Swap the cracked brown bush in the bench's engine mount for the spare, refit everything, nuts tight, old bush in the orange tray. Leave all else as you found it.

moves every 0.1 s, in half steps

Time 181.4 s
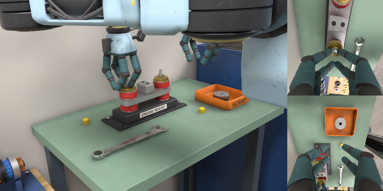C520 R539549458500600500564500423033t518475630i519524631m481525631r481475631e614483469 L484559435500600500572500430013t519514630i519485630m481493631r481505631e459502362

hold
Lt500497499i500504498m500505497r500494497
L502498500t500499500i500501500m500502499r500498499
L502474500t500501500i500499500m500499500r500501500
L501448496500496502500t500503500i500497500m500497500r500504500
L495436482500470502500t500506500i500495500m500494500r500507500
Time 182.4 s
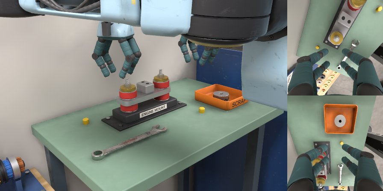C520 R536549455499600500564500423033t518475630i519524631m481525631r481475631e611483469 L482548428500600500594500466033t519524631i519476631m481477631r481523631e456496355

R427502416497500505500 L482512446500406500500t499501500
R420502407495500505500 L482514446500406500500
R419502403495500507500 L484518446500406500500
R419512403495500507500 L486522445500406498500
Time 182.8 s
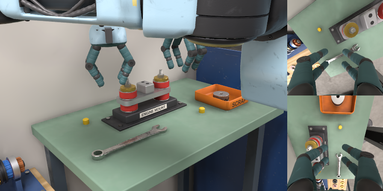C520 R522550439497600498564500423033t518475630i519524631m481525631r481475631e595482466 L478551418500600501597500524034t518525631i519475631m481475631r481525631e453497346

R421524404 L486526447498406498500
R426546412497500507500 L486530447498406500500
R432562419495500507500 L485534450498406500500
R439572428 L487536449500406500500e495508452
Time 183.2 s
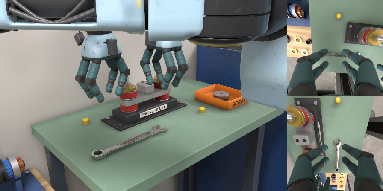C520 R508557423495600496564500423033t518475630i519524631m481525631r481475631e577485460 L475556409500600500567500574034t518525631i519475631m481475631r481526631e451500336

R446572435497500505500 L487536449500406500500
R455566444497500505500 L486536447500406500500
R463558451 L486536447500406500500
R472550464499500504500 L486536447500406500500
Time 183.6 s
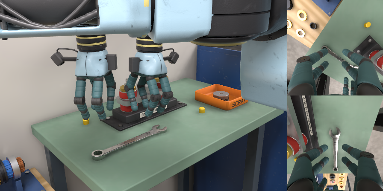C520 R499569413493600493564499423033t518475630i519524631m481525631r481475631e566493454 L472563400500600501514499599034t518525631i519475631m481475631r481526631e450502326

R482542476 L487536449500406500500
R490526487 L487538449498408500500
L487538451498410498500
R502502500 L490538459500426500500
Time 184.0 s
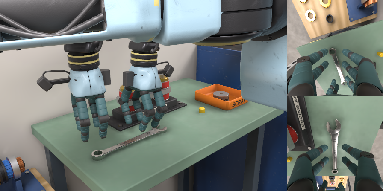C520 R496574409493599493564500423033t518475630i519524631m481525631r481475631e562496451 L469569392500600501464499593034t518525631i519475631m481475631r481526631e451505317

R504500499500500502500 L493536469500446500500
L497524482500470500500
hold
hold
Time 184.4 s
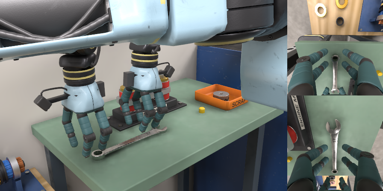C520 R496575409492599493564500423033t518475630i519524631m481525631r481475631e562496451 L468575386500600501436500577034t518525631i519475631m481475631r481526631e452506313

hold
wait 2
R504498501 L504500501
hold
L504498501
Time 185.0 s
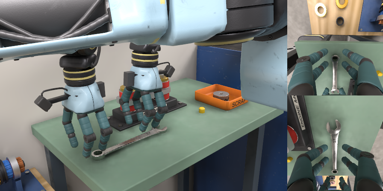C520 R496575409492599493564500423033t518475630i519524631m481525631r481475631e563496451 L468575387500600500436500577034t518525631i519475631m481475631r481526631e452506313

hold
hold
hold
L504516501
L505532503500502500500
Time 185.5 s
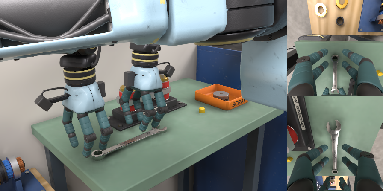C520 R496575410492599493564500423033t518475630i519524631m481525631r481475631e563496451 L468576387500600500436500577034t518525631i519475631m481475631r481526631e452506313

L505540503e498508514
L504536501e498504512
L504522499
hold
